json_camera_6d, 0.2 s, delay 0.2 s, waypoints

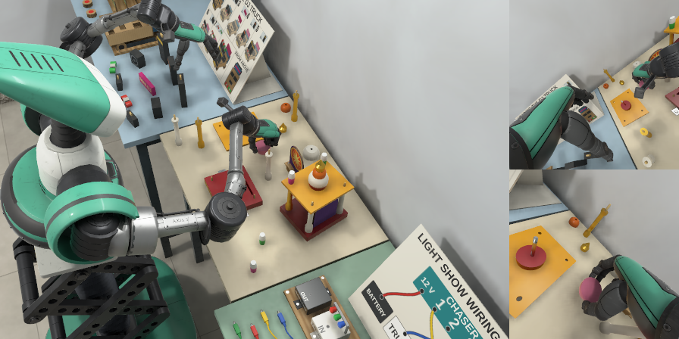R 26 -75 1641, 1 64 77, 81 -45 37, 42, tips 15 17 124, 24 74 125, 6 75 125, -10 40 61, -21 40 55. L -169 -312 1513, 0 64 77, -92 30 -25, 96, tips 15 12 123, 21 -106 124, 4 -106 125, -13 -107 122, -28 -104 102. Base. Camera 1265, 0 -64 -77
{"right": {"position": [0.026, -0.075, 1.641], "rotation": [-0.587, -0.621, 0.520, 0.809, -0.455, 0.371], "gripper": 0.042, "thumb": [0.015, 0.017, 0.124], "index": [0.024, 0.074, 0.125], "middle": [0.006, 0.075, 0.125], "ring": [-0.010, 0.040, 0.061], "little": [-0.021, 0.040, 0.055]}, "left": {"position": [-0.169, -0.312, 1.513], "rotation": [0.392, 0.707, -0.589, -0.920, 0.301, -0.251], "gripper": 0.096, "thumb": [0.015, 0.012, 0.123], "index": [0.021, -0.106, 0.124], "middle": [0.004, -0.106, 0.125], "ring": [-0.013, -0.107, 0.122], "little": [-0.028, -0.104, 0.102]}, "base": [0.000, 0.000, 0.000]}

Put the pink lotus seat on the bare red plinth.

{"right": {"position": [-0.045, -0.058, 1.591], "rotation": [-0.635, -0.592, 0.496, 0.772, -0.492, 0.403], "gripper": 0.028, "thumb": [0.016, 0.033, 0.121], "index": [0.023, 0.066, 0.124], "middle": [0.006, 0.067, 0.123], "ring": [-0.010, 0.041, 0.057], "little": [-0.021, 0.041, 0.053]}, "left": {"position": [-0.169, -0.312, 1.513], "rotation": [0.392, 0.708, -0.588, -0.920, 0.301, -0.250], "gripper": 0.096, "thumb": [0.015, 0.012, 0.123], "index": [0.021, -0.106, 0.124], "middle": [0.004, -0.106, 0.125], "ring": [-0.013, -0.107, 0.122], "little": [-0.028, -0.104, 0.102]}, "base": [0.000, 0.000, -0.001]}
